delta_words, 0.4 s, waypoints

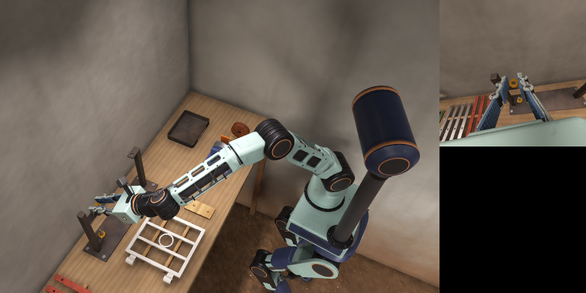R -342 1116 638, -80 53 29, 34 0 94, 24. Camera 1387, 3 79 62, 100 -3 0

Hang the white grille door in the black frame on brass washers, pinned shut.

R left 16 down 1 away 1 ccw 1 tipleft 1 close 9
